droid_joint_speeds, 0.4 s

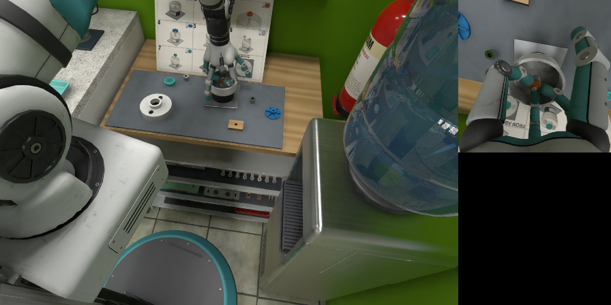R joints -2 63 81 -7 38 -54, 658 -1 83, -2 -8 -100, 48 87 -8, 16, tips 0 -16 132, 89 -29 145, 10 14 132, -9 13 132, -89 -29 145. Torso joints 822. Base. Camera 2 -266 704, 52 19 -83, 36 -93 2

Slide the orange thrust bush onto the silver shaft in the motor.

[0.00, 0.00, 0.00, 0.00, 0.00, 0.00, 0.90, 0.000, -0.017, 0.011, 0.000, 0.000, 0.000, 0.009, 0.014, 0.009, -0.011, 0.013, 0.010, 0.000, 0.000, 0.000, 0.000, 0.000, 0.000, 0.000]
